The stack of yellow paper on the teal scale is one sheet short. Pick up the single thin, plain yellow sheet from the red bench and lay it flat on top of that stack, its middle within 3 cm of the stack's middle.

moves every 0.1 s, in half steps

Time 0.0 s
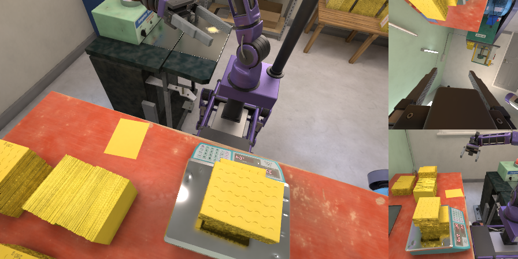C556 R519560351579517441556517581080e530544452

hold
R496506502499500502500
R490514505500502504500
R479530511500504512500
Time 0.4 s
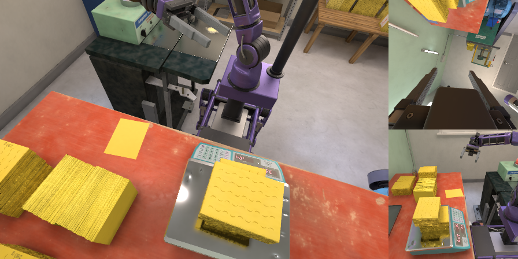C556 R518562352578519440557519580080e530544452

R468548517498506518500
R455564523497508524500
R447576528498508529500
R441584529499510532500
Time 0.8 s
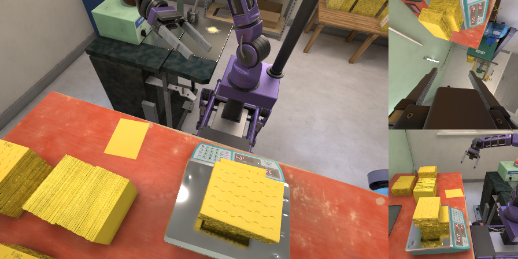C556 R507577358569532436556531576080e529545455

R438586532499510532500
R439586533498510534500
R440584531498510534500e502506515
R440584531499510532500e502506515
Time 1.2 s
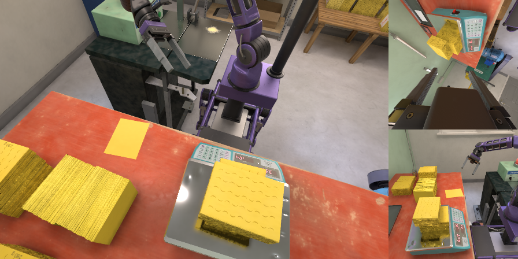C556 R494595365555546430552547572080e528547460

R439584530499510532500
R437582533498512534500
R437582533498512534500
R438582532499510532500
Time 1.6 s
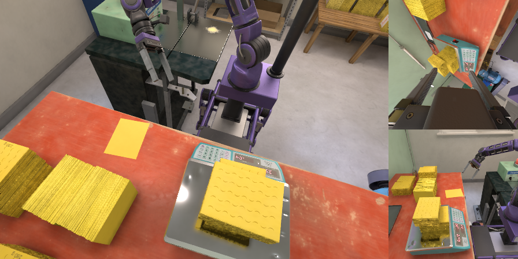C556 R481614372537556425544560567080e527551465

R436582531499510532500
R438582532499510532500
R437580533498512534500
R437580533498512534500
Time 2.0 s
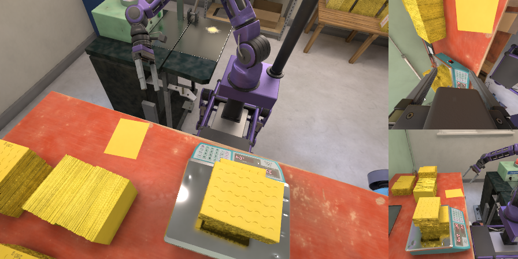C556 R468629378520560423534570563080e523557473

R437580533499512532500
R437580533499510532500
R438578534499510532500
R442572532498510529500
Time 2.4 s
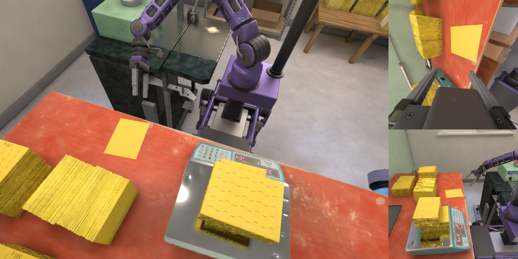C556 R455647385499561421521578560080e519568481

R450562527497510527500
R461546520499508521500
R475530513501506513500
R487516506
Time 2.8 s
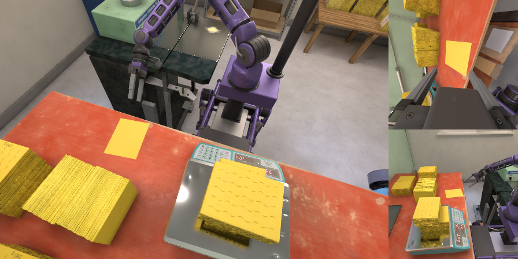C556 R446658390485559421512581558080e516578487

R496506502501500503500
R500500500
hold
hold
R500504500
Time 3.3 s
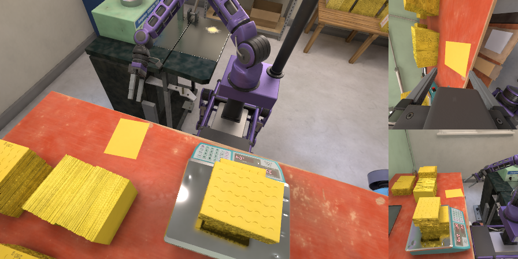C556 R446658390485559421511581558080e516578488

R498512499
R496526495500502500500
R493542493
R490560489
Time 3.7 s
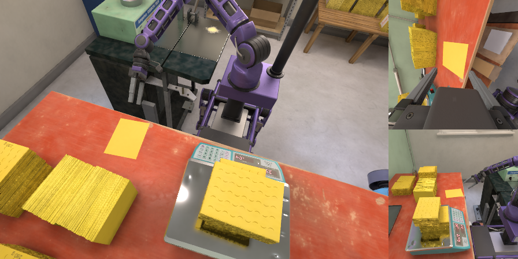C556 R445664389485559421511581558080e513582488

R487574487
R486576477
R485568464500502500500
R487556456
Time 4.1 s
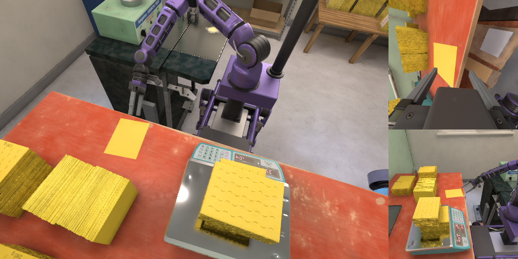C556 R442679384484559421511581558080e505594486

R491542454
R493534462
R496532476
R497528489
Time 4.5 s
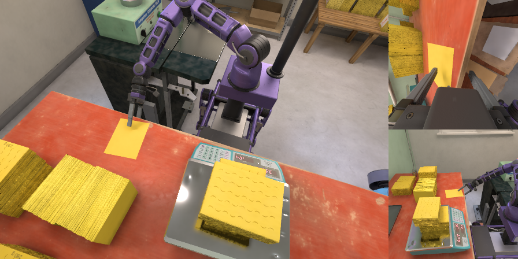C556 R440688376484559421511581558080e498601481

R497520493
R499512497
R500506500
hold
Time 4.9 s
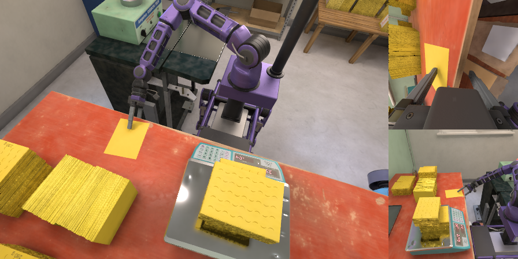C556 R440690375484558420511581557080e497604481

hold
R503504511
R505506522
R508506533
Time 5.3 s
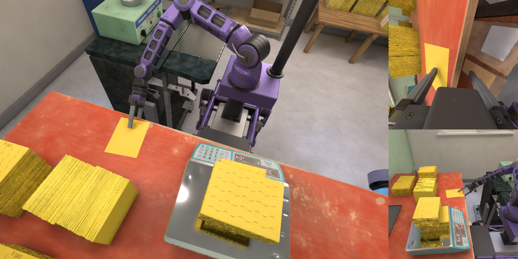C556 R440690377484558420511581557080e498604482

R508506540
R507506545
R508506543e519488519
R507506538e516488515
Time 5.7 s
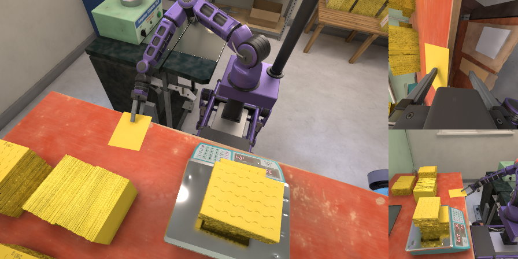C556 R442690386484558420511582557080e503603488

R505504529503500499489e512490510
R505494515
R502488504504500498479
R498482492
